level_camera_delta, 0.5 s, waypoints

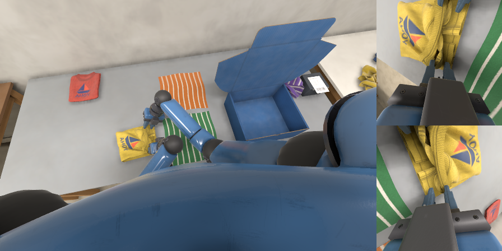R -217 758 330, -47 85 -22, -85 -51 -15, 26. L -178 758 197, -54 83 12, 83 50 24, 24. Base. Camera 1594, 0 92 40, 100 0 0

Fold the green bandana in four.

R509487502503500495500 L515489503507502492502 B500500500
